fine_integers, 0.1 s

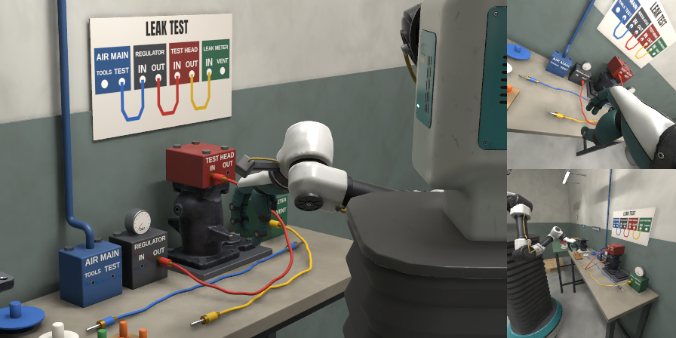R 275 -388 986, 12 -17 -98, 51 -83 21, 32, tips 15 23 124, 24 70 125, 6 70 125, -10 40 66, -21 39 59. Base. Camera 276 978 1411, 0 -97 -22, -100 0 1
27485,-38825,98587,28330,7998,992,3209,1516,2319,12435,2391,7035,12525,649,7021,12508,-985,4041,6609,-2149,3941,5942,0,0,0

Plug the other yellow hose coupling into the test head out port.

28917,-39591,96183,28583,8348,780,3201,1501,2263,12444,2377,7092,12530,652,7017,12511,-989,4056,6550,-2138,3951,5896,-8,-16,-1
